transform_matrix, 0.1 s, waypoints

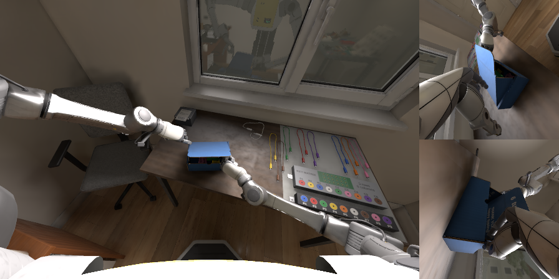R 557 -97 92, 97 -9 -24, 16 94 30, 0, tips 17 41 133, 18 55 134, 7 48 68, -11 47 60. L 595 148 164, 45 -1 -89, 15 99 6, 62, tips 10 2 134, 16 -104 136, 7 -47 80, -11 -44 71. Base. Head 0 49. Camera 133 0 706, 66 0 -75, 0 -100 0
right matrix: -0.197 0.157 0.968 0.557 0.327 0.941 -0.086 -0.097 -0.924 0.299 -0.236 0.092; gripper: 0.000; thumb: 0.017 0.041 0.133; index: 0.018 0.055 0.134; middle: 0.007 0.048 0.068; ring: -0.011 0.047 0.060
left matrix: -0.880 0.149 0.452 0.595 0.160 0.987 -0.014 0.148 -0.448 0.059 -0.892 0.164; gripper: 0.062; thumb: 0.010 0.002 0.134; index: 0.016 -0.104 0.136; middle: 0.007 -0.047 0.080; ring: -0.011 -0.044 0.071
base: 0.000 0.000 0.000
head: -0.001 0.849

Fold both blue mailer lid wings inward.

right matrix: -0.199 0.158 0.967 0.557 0.328 0.941 -0.086 -0.097 -0.924 0.300 -0.239 0.092; gripper: 0.001; thumb: 0.018 0.065 0.122; index: 0.023 0.031 0.122; ring: -0.011 0.046 0.060
left matrix: -0.962 0.107 0.251 0.622 0.126 0.990 0.061 0.120 -0.242 0.091 -0.966 0.169; gripper: 0.063; ring: -0.011 -0.043 0.070
base: 0.000 0.000 -0.001
head: 0.001 0.849
